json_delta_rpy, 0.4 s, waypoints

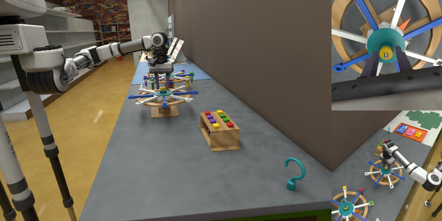R 680 203 136, 0 1 -100, -92 40 0, 39. Base. Camera 497 -791 402, 18 92 -36, 98 -21 -6

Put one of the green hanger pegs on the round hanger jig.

{"arm": {"position": {"x": 0.0, "y": 0.0, "z": 6.0}, "rotation": {"roll": 0.0, "pitch": 0.0, "yaw": -0.1}, "grip": 0.36}, "base": {"forward": 0.4, "left": -0.5, "turn_left": 0.0}}
